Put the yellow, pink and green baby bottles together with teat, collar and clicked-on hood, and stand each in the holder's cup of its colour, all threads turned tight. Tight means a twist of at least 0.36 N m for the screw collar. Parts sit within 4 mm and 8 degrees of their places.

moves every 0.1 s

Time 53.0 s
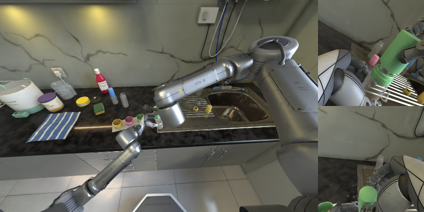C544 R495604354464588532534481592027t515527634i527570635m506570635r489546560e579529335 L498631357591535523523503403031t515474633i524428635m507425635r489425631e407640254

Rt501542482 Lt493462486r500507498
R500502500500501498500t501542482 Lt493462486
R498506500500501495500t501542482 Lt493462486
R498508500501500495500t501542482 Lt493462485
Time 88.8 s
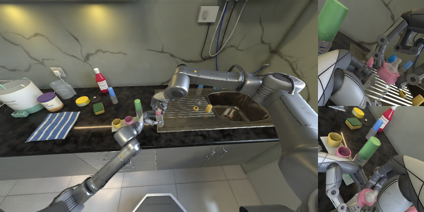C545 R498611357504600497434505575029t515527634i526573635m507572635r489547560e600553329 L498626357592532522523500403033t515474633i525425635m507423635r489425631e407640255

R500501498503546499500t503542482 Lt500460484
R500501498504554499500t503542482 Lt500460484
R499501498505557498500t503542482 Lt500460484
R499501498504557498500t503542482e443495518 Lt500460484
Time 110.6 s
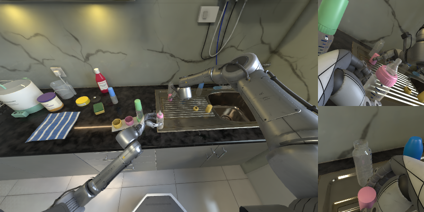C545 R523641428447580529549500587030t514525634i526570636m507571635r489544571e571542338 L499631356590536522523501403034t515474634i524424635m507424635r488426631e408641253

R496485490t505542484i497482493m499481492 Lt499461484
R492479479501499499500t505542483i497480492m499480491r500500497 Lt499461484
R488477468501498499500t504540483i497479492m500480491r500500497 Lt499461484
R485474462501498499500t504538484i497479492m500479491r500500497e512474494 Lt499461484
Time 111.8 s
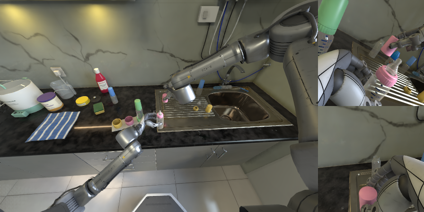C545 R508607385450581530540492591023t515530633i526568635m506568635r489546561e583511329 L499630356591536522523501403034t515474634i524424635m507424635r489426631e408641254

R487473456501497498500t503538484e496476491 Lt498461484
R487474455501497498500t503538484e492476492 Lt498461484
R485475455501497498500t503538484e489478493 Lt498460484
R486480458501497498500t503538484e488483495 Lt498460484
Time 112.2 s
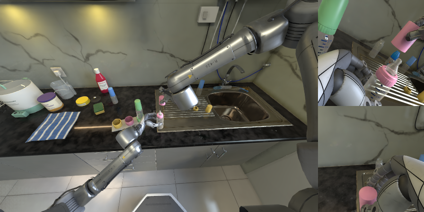C544 R503597367451582530536488592023t515530633i526568635m506568635r489547560e581502326 L499631357591536522523501403034t515474634i524424635m507424635r489426631e408641254

R488486461t503538484e487486496 Lt497461484
R491494470500499499500t503538484 Lt497461484
R494502480t503538484 Lt497461484
R497510489t502538484 Lt497461484
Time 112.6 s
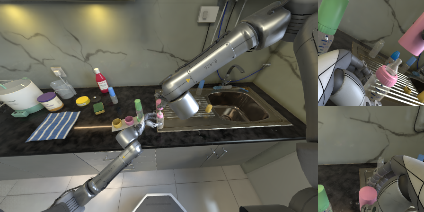C544 R500594357452582530535487593023t515530633i526568635m506568635r489547560e576498325 L499630357591536522523501403034t515474634i524424635m507424635r489426631e408641254

R499516495t502538484 Lt497461484
R500519498t502538484 Lt497461484
R501518499t502538484 Lt497461484
R501513499t502538484 Lt497461484
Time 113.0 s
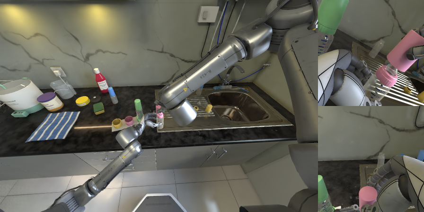C545 R499603356452583529535488593024t515529633i526568635m506569635r489547560e574504329 L499630357591536522523501403034t515474634i524424635m507424635r489426631e408641254

Rt502539483 Lt497461484
R500501499t502539483i496481493 Lt497461484r500505499
Rt502540483 Lt497461484
Rt502540483 Lt497461484
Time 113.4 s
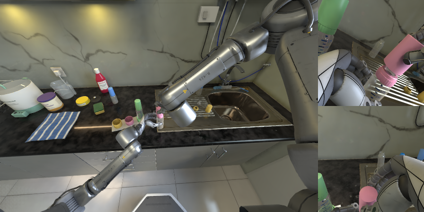C544 R499604356452582529535488593025t515528634i525570635m505569635r489547560e573506330 L499630357590536522523501403034t515474633i524424635m507424635r489426631e408641254

R500502500499500497500t502540483i497479492 Lt496461484
R499506500498501493500t502540483 Lt496461484r501506499
R498507500498501493500t502540483 Lt496461484
R499506499t502541483 Lt496461484
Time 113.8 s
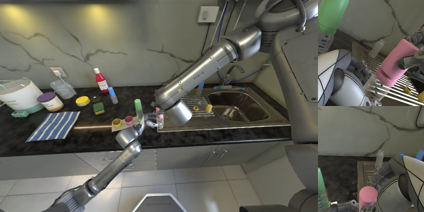C544 R499606356458587528535487593026t515527634i525570635m505570635r489547560e569506330 L499630357590536522523501403034t515474633i524424635m507424635r489426631e408641254

R502504500t502541482i498479492 Lt496461484
R504502502t501541482 Lt496461484
R505501504497500502500t501541482 Lt496461484i499523492
R504501504494500505500t501541482e516498496 Lt496461484
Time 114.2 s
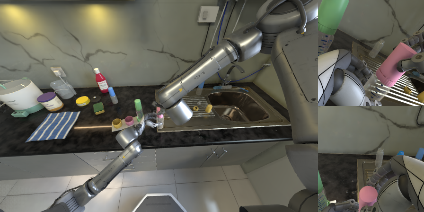C544 R500607357457587525535491593027t515527634i527569635m506570635r489547560e571506330 L499630357590536522523501403034t515474633i525424635m507424635r489426631e408641254

R503501503493500506500t501542483e517499496 Lt496461484
R502502501493500505500t501542483 Lt496461484i497523493
R501502500496500503500t501542483 Lt496461484i497522493
R500501500t501542483 Lt496461484
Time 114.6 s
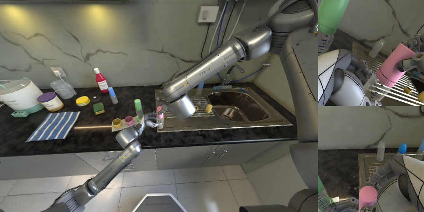C544 R501608357451585518535500594027t515527634i527569635m506570635r489547560e576506329 L499630357590537522523501403034t515474633i526425635m507424635r489426631e408641254

Rt501542483 Lt496461484r500507498
Rt501542483 Lt496461484
Rt501542483 Lt496461484
R500503499t501542483 Lt496461484
R500507499t501542483 Lt496461484
R500510499499501500500t501542483 Lt496461484
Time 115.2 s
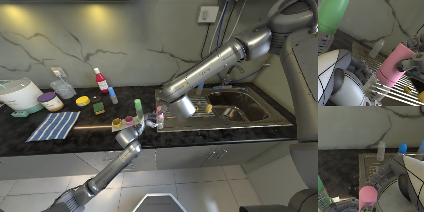C544 R500608358451585518535500594027t515526634i527569635m506570635r489547560e577507329 L499630357590536522523501403034t515474633i526425635m507424635r489426631e408641254

R500513499499502500500t505542483 Lt496461485
R500515500t505542483 Lt496461485
R500516500t505542482 Lt496461485
R500516500499501500500t505542482 Lt496461485r500507498
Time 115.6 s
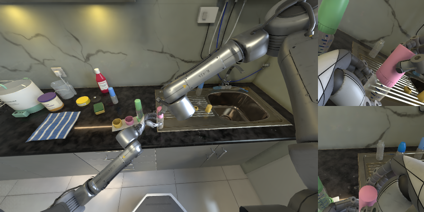C544 R501609358451585519536500593027t515526633i527569635m506570634r489547560e577508331 L499631357590536522523501403034t515474633i526425635m507424635r489426631e408641255

R500516500499502499500t505542483 Lt496461485
R500512500t505542483 Lt496461485
R500507500500502499500t505542483 Lt496461485
R500502500t505542483 Lt496461485r500506498
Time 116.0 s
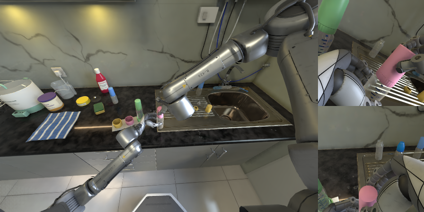C544 R501609358451585520538500592027t515526633i527568635m506569634r489547560e576508331 L499631357590536522523501403034t515474633i526425635m507424635r489426631e408641255

R500497500t505542483 L500500500t496461485
R500498500500501499500t505542483 Lt496461484
R499501499500502500500t505542483 Lt496461484
Rt505542483 Lt496461485
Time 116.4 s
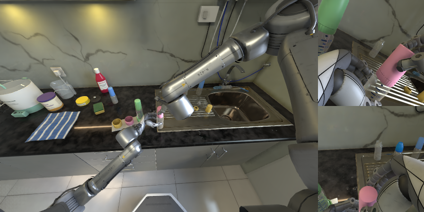C544 R501608358452585520540501592027t515526633i527569635m506569635r489547560e576507330 L499630357591536522523501403034t515474633i526425635m507424635r489426631e408640254

Rt505542483 Lt496461485
Rt505542483 Lt496461485
Rt505542483 Lt496461485
R500499499t505542483 Lt496461485
Rt505542483 Lt496461485i497523493
Rt505542483 Lt496461485
Rt505542483 Lt496461485r500505499
Rt505542483 Lt496461485
R500500499t502523494i498490497m500490496 Lt497479494i499512497m500507498r500503500
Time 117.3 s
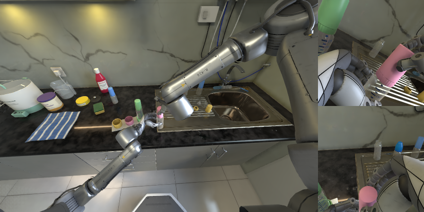C545 R500608357452585521540501591027t515526633i527569635m506570635r489547560e575507330 L499630357591536522523501403034t515474633i526424635m507424635r489426631e408640254

R500501499500502500500t500500499i500499500m500499500 Lt500501500i500501500m500501500r500501500
R500502499500503500500t500499500i500501500m500501500 Li500499500m500499500r500500499
R500501499500503500500 Lt500499500m499500500
R500501499500503500500t500501500i500502500m500501500 Lt500496500i499502500r499499500
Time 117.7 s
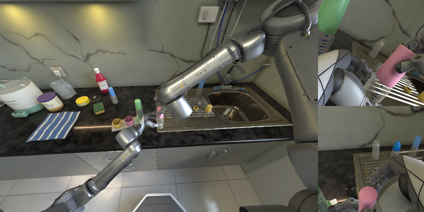C544 R501608357453585522544501590031t514523633i527570635m506571635r489547560e574508330 L499631357591536522523501403040t514478634i526422635m507422636r489424630e408640254

R500501499500503500500t500501500m500501500 Lt501488499i498507499m499504499
R501496499500503500500t500497500i500506500m500505500 Lt502478495i498512497m500507498r500501501
R504488499t499495500i499509500m500510500r500498505 Lt503469491i498518495m500510497r500503500
R507479502t499492500i499512500m501513500 Lt503472492i498517496
